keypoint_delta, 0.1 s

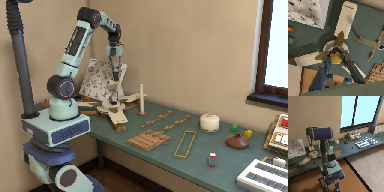R -191 434 1773, -1 100 3, 98 1 -21, 31. Base. Camera 689, -1 31 95, 100 3 0

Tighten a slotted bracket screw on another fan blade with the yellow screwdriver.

R497500500521500517486500484 B500500500
